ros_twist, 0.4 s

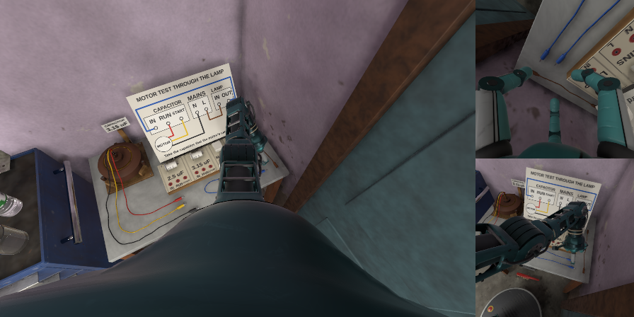R 557 -36 117, 9 -17 -98, 80 60 -3, 70, tips 0 -50 153, 35 20 153, -35 20 153. Camera 96 5 888, 49 4 -87, 8 -100 0

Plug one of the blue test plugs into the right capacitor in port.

twist: {linear: {x: -0.004, y: -0.022, z: -0.008}, angular: {x: -0.28, y: 0.06, z: 0.61}}
gripper: {position: 0.039}
thumb: {thumb_x: 0.000, thumb_y: 0.043, thumb_z: 0.000}
index: {index_x: -0.016, index_y: -0.011, index_z: 0.000}
middle: {middle_x: 0.016, middle_y: -0.011, middle_z: 0.000}
